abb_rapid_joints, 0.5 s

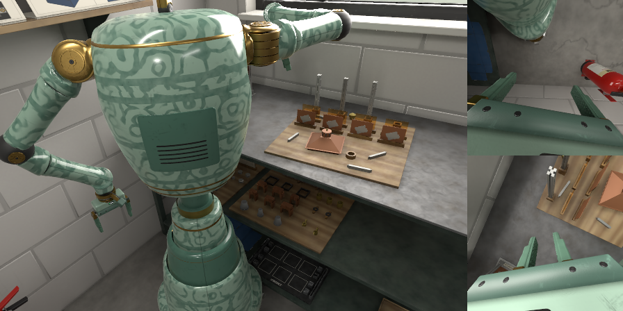R joints 95 68 -90 102 121 -124 -11, 443 -439 1086, -1 -27 -96, -100 4 0, 32. L joints -10 52 -54 96 33 -55 103, 131 324 646, 1 1 -100, -56 83 0, 110. Torso joints 402. Base. Camera -825 -51 1497, 84 -9 -54, -14 -99 -6
T_ROB_R: MoveAbsJ [94.8,68.1,-89.9,102.4,120.7,-124.0,-11.1], vmax, fine, tool0;
T_ROB_R: g_MoveTo 31.9;
T_ROB_L: MoveAbsJ [-10.0,51.5,-54.3,96.5,33.2,-54.6,103.2], vmax, fine, tool0;
T_ROB_L: g_MoveTo 110.0;
Set_torso [402.3];
Set_base [0.0,0.0,0.0];

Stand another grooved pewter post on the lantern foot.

T_ROB_R: MoveAbsJ [96.2,74.7,-92.0,87.9,125.1,-127.6,2.5], vmax, fine, tool0;
T_ROB_L: MoveAbsJ [-9.9,51.5,-54.4,96.4,33.3,-54.6,103.2], vmax, fine, tool0;
Set_base [0.0,-0.1,0.0];
